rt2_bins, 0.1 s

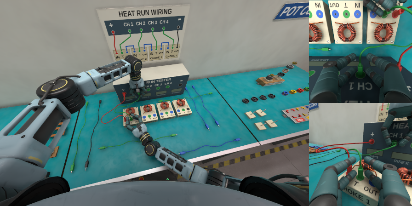R 438 145 66, 79 62 2, 61 -79 6, 16, tips 19 -17 131, 19 15 131, -19 17 131, -19 -17 131. L 585 104 125, 1 0 -100, -20 98 0, 21, tips 19 21 131, 19 -17 131, -19 -19 131, -19 19 131. Base. Head 0 53. Camera 129 1 631, 60 0 -80, 0 -100 0

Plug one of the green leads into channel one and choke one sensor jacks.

0 119 122 131 127 129 132 209 128 128 128 128 128 128 128 128 128 128 129 128 125 127 138 129 128 129 199 128 128 128 128 128 128 128 130 128 128 126 128 128 128 128 128 128
